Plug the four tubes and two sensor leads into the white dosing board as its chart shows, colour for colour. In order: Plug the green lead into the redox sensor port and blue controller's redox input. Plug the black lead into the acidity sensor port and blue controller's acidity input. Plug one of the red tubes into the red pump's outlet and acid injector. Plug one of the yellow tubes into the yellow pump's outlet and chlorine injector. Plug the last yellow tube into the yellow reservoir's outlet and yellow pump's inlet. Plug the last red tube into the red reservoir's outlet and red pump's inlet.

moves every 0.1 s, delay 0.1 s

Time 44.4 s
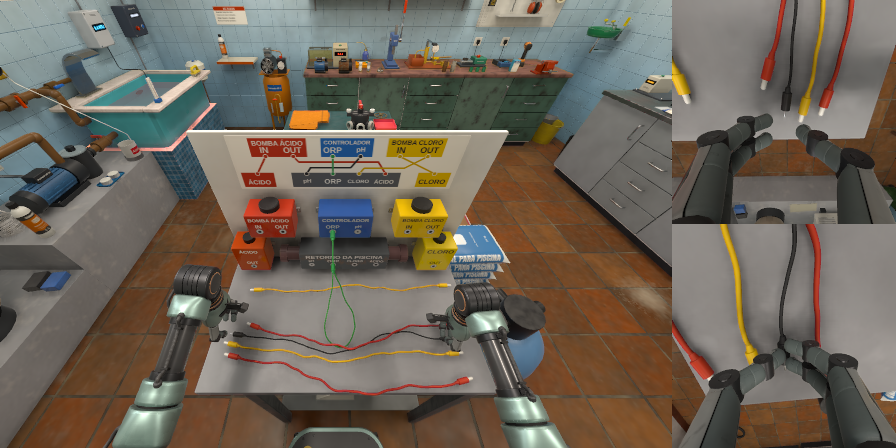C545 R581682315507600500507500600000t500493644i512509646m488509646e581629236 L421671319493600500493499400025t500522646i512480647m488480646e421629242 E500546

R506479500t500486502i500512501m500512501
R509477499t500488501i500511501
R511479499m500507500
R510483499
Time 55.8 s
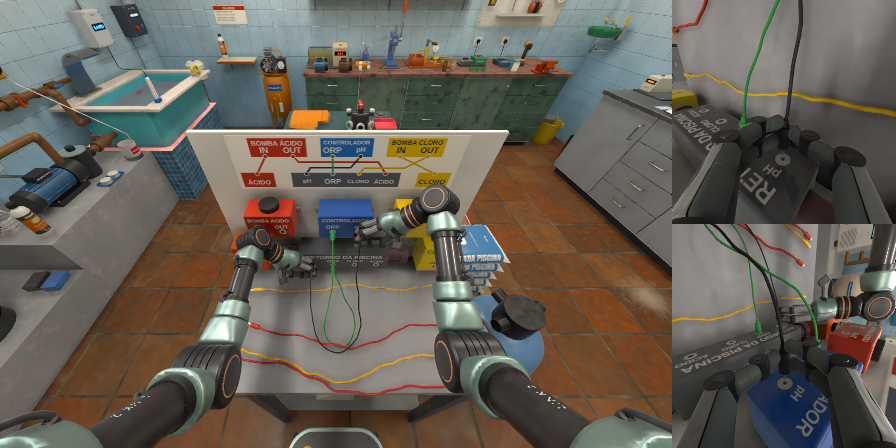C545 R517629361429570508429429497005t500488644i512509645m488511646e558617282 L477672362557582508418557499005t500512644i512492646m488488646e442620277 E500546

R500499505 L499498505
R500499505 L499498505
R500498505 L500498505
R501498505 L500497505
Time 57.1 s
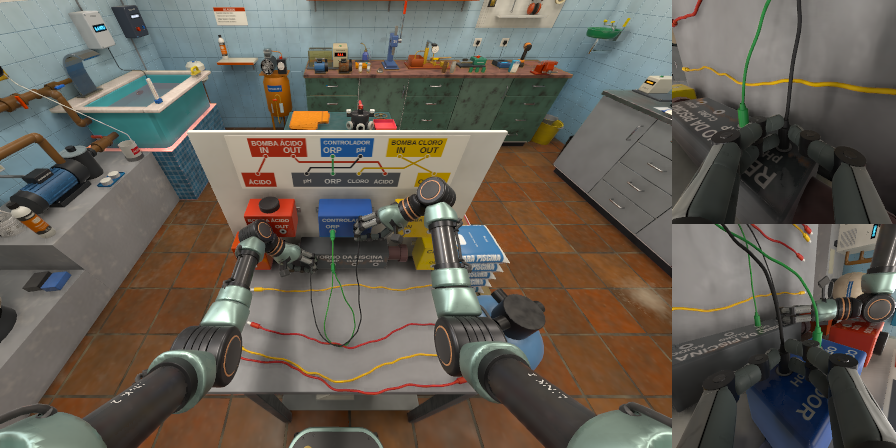C545 R517629368429570507429429497005t500488644i512508645m488511646e558613288 L477672368557582507418557499005t500512644i512492646m488489646e442616285 E500546

R500499510 L500498511
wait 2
R500499510 L500498511
hold
R500499508 L500498509
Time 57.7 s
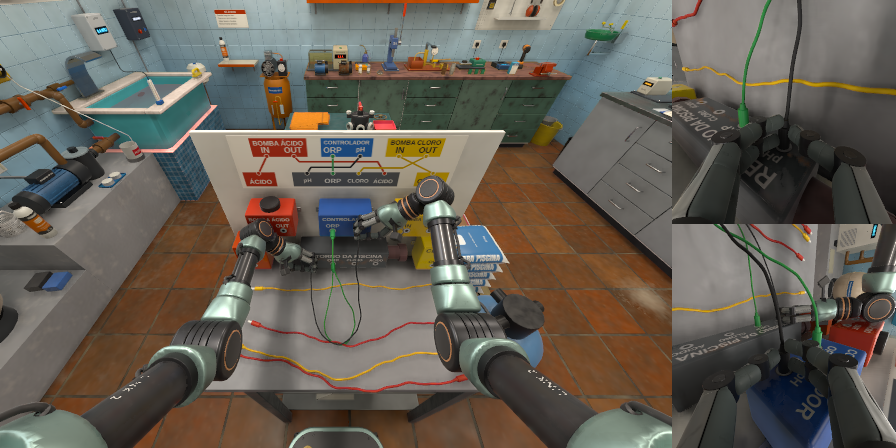C544 R517629370429570507429429498005t500488644i512508645m488511646e558612292 L477672370557582507418557499005t500512644i512492646m488489646e442614289 E500546

R501500505 L500498506
R501500502 L500498503
R501499499 L500498500
R501499498 L500498499
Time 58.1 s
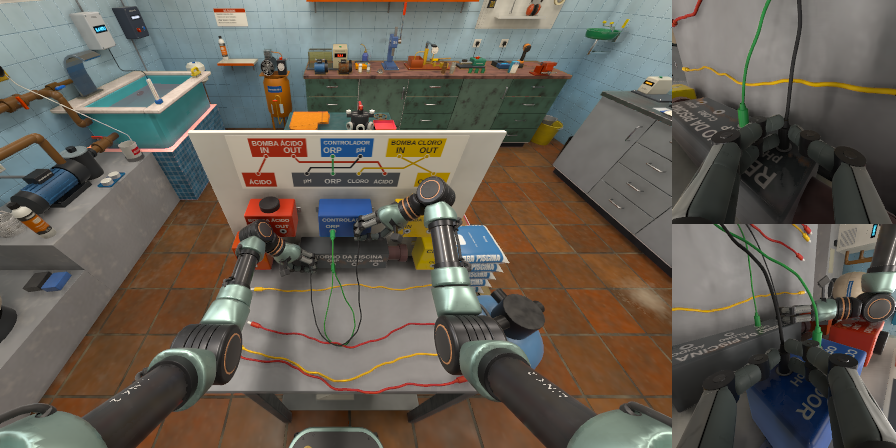C545 R517629368429570507429429498005t500488644i512508645m488511646e558613289 L477672368557582507418557499005t500512644i512492646m488489646e442616286 E500546

R501499497
L500497499
hold
hold
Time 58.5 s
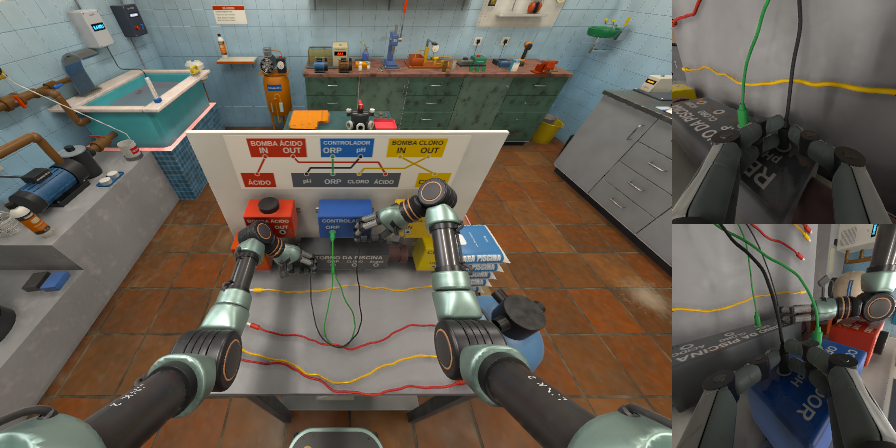C545 R517629366429570508429429498005t500488644i512508645m488511646e558614286 L477672366557582507418557499005t500512644i512492646m488489646e442617282 E500546

Rt500531481i500477487 Lt500471482
Rt500522488i500484492m500483492 Lt500479488i500516491m500517491
Rt500505497i500500498m500497498 Lt500495498i500500498m500503498
Rt500492501i500511501m500508501 Lt500507502i500489501m500492501
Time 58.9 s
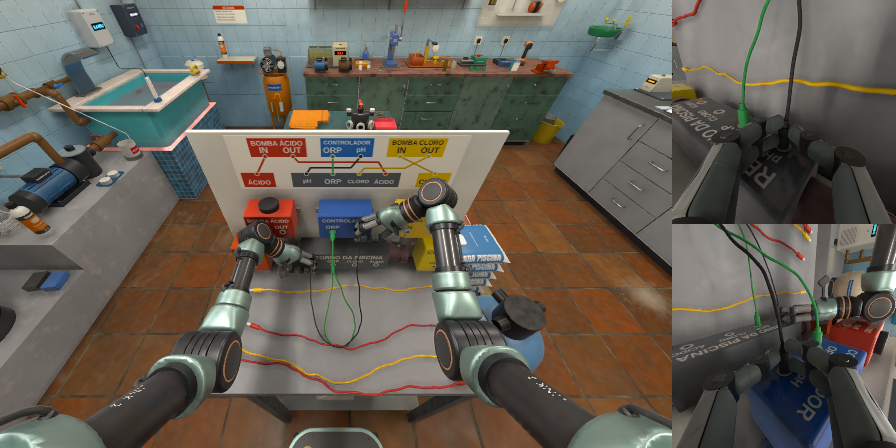C545 R517629365429570508429429498005t500488644i512508645m488511646e558614285 L476671366557582508418557499005t500513644i512492646m488489646e442617281 E500546

Rt500490501i500512501m500509500 Lt500509502i500487501m500491501
Rt500490502i500512502m500509501 Lt500510502i500487502m500491501
Rt500495501i500505501m500505501 Lt500506500i500494500m500495500
Rm500501500 Lt500502500i500499500m500499500
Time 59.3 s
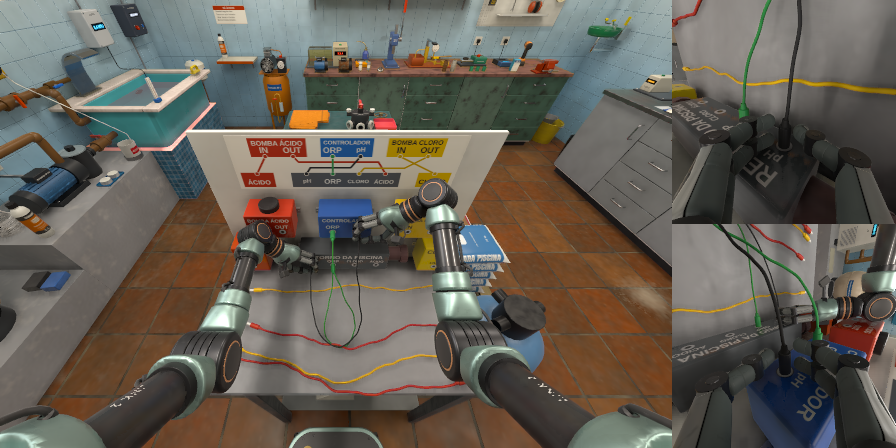C545 R517629365429570508429429498023t500479645i512519646m488520646e558614285 L476671366557582508418557499023t500520646i512480647m488481647e442617281 E500546

Lt500499500
Rt500501500
hold
hold
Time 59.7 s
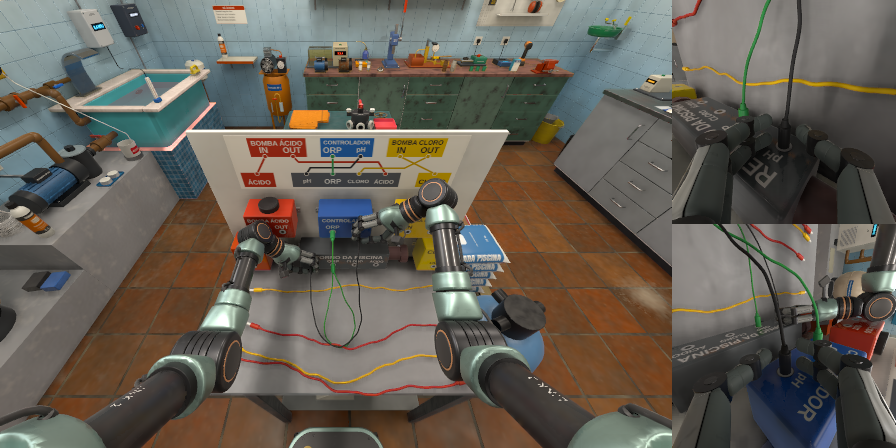C545 R517629365429570508429429498025t500478646i512521647m488521646e558614285 L476671366557582508418557499025t500521646i512479647m488479647e442617281 E500546

R501498498 L500498498
R506493497 L496494497
R513488493500501499500 L492489496
R519490483500505497500 L488486490500498501500
R522497472500509496500 L486487482500495502500
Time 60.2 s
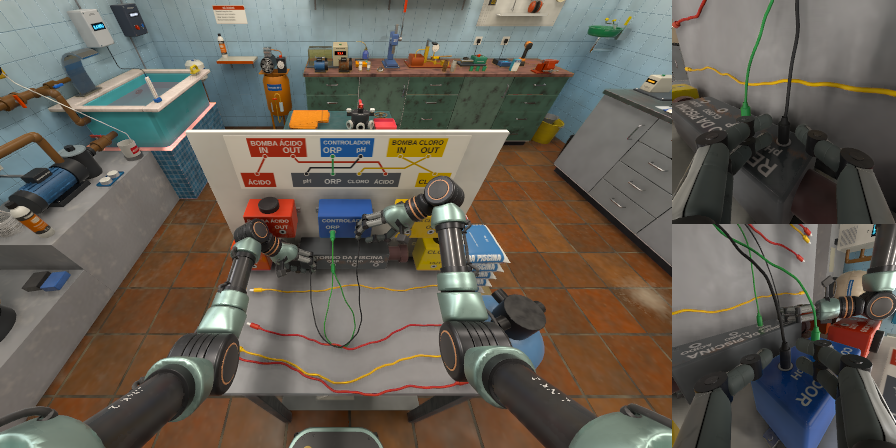C545 R521626364430571509429430499025t500479646i512521647m488521646e561614285 L474668365557582508418557499025t500521646i512479647m488479647e441618280 E500546

R522506462500513494500 L485491471501491503500
R520513456500515493500 L485496463501489504500
R518518455499516493500 L486501459500487505500
R517520457499517492500 L487505460500486506500
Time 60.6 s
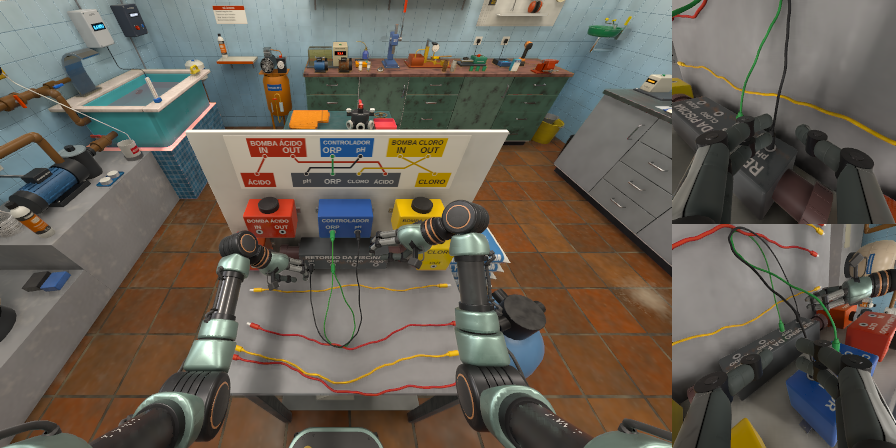C545 R530630348440577522424437513025t500479646i512521647m488521646e566624270 L468666353551585516416553488025t500521646i512479647m488479647e438625267 E500546

R517521461498517492500 L488507462500487506500
R517522463497517492500 L488507463499487505500
R517521465497516493500 L489507465499486505500
R518520467496516493500 L489507465499486506500
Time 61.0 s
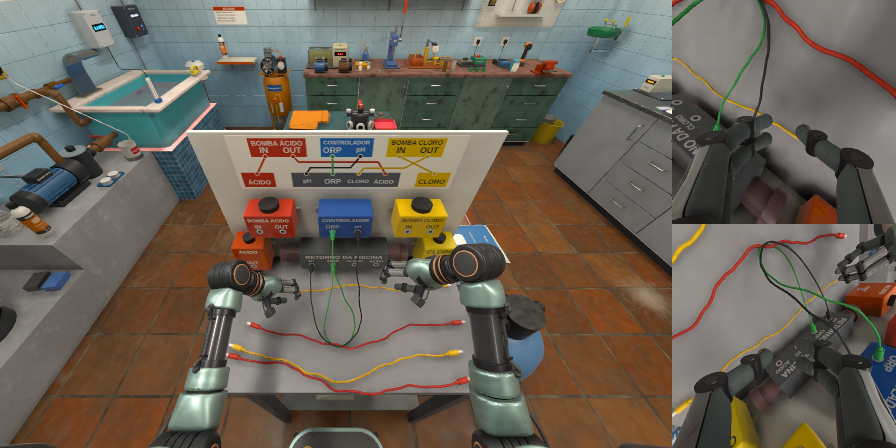C545 R537638335454583532423445532025t500479646i512521647m488521646e568630248 L463668339541588524416547473025t500521646i512479647m488479647e439631247 E500546

R520519471496516493500 L488506467498487506500
R522519475495517493500 L487506469497487506500
R523518481495517493500 L487506474497487505500
R524518485494517493500 L486505477497486505500
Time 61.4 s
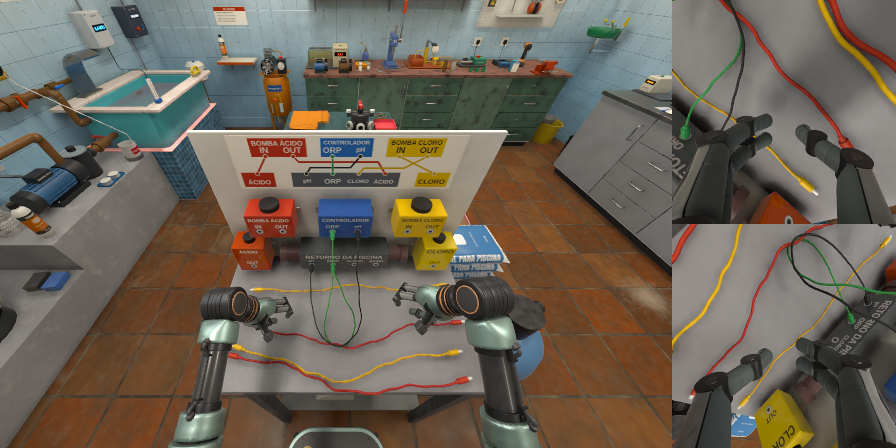C545 R545647323471589536428455553025t500479646i512521647m488521646e568631231 L457671326528592529419539455025t500521646i512479647m488479647e442632231 E500546

R526517490494516494500 L485503481496486506500
R528515494493516495500 L484501486495487506500
R531515498493517495500 L483500491494487505500
R531514501493517496500 L482499497494487505500
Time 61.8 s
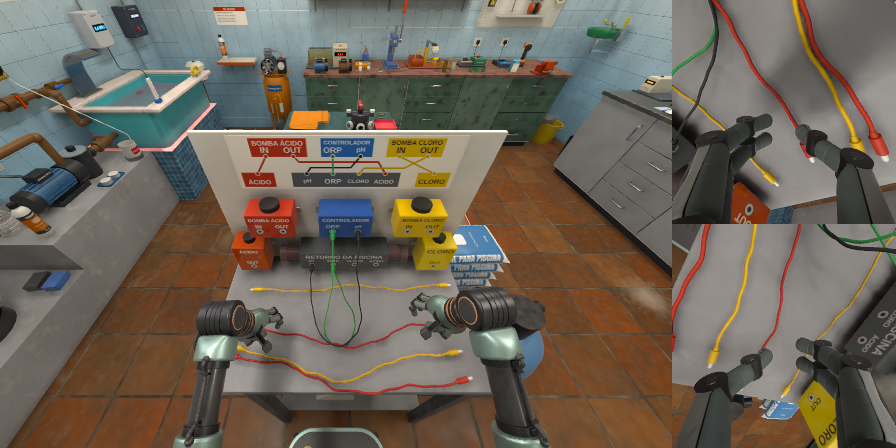C545 R559655318489594532442468575025t500479646i512521647m488521646e573630226 L450673318513595527429528436025t500521646i512479647m488479647e444631223 E500546

R532514503492517496500 L481498502493487504500
R532513505492516496500 L482497505493488504500
R533513507492516497500 L483496508493488504500
R533512509492517498500 L484496509493488504500
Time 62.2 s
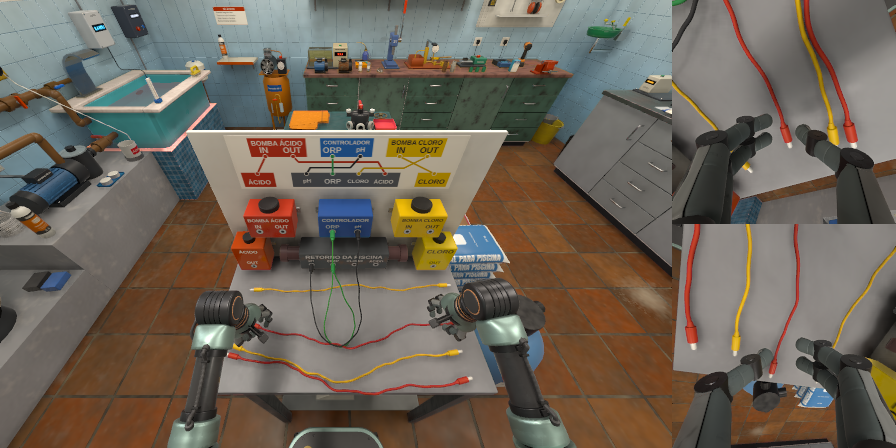C545 R573662320501598522461480590025t500479646i512521647m488521646e582628231 L442673318503598519441517421025t500521646i512479647m488479647e441631228 E500546

R534512509492517499500 L485496510493488503500
R533511509492516499500 L487496510493488503500
R532511509492515499500 L488496510493489503500
R530510510492514500500 L489496510494490502500
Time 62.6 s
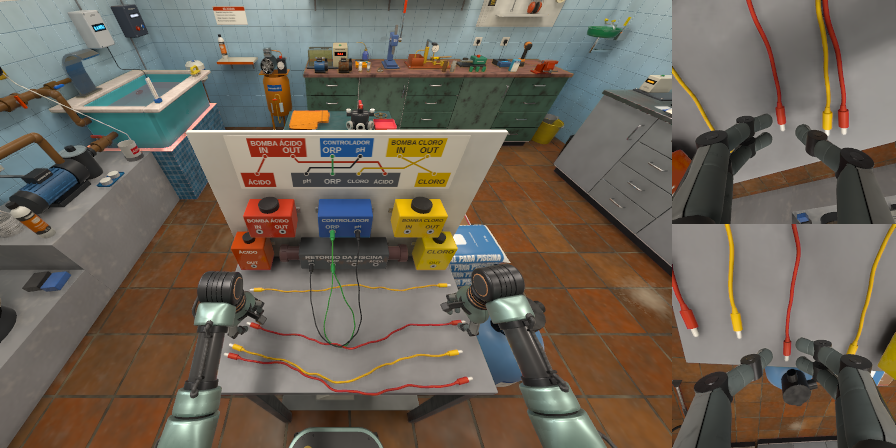C545 R587667323506599509484492598025t500479646i512521647m488521646e591625239 L436671323496600509456506411025t500521646i512479647m488479647e438632239 E500546

R523507507494511500500 L492497508496492501500
R516504504497508500500 L494498505497495501500
R507501501499504500500
hold
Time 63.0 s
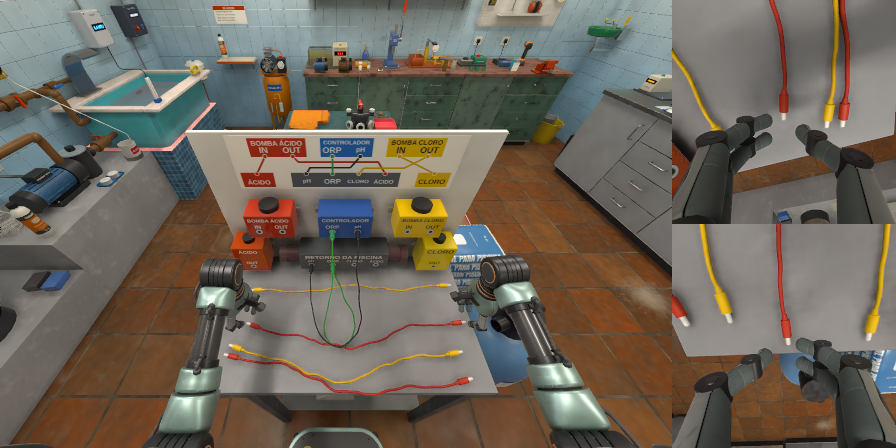C545 R596671326506600500498500600025t500479646i512521647m488521646e595622246 L433671325494600502464500407025t500521646i512479647m488479647e436631246 E500546

hold
hold
hold
hold
hold
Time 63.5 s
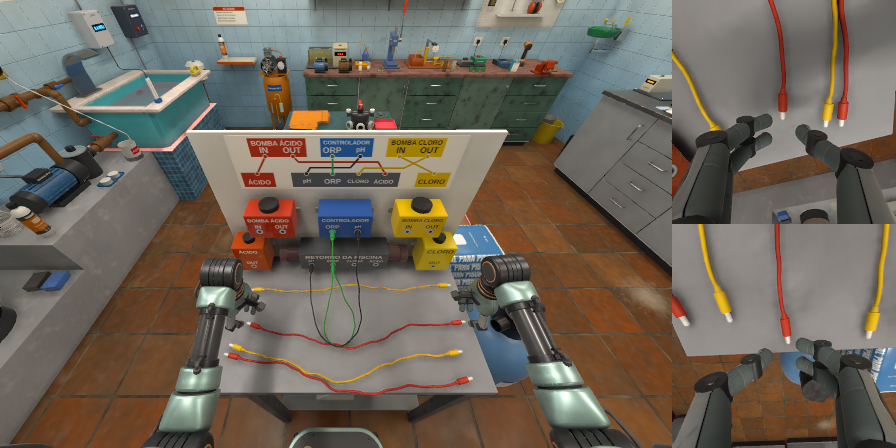C545 R596671326507600500499500600025t500479646i512521647m488521646e595622247 L433671325493600502464500407025t500521646i512479647m488479647e436631247 E500546

L499499500
hold
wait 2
R494507500500497499500 L506506498500498500500
R488514500500494499500 L511514496
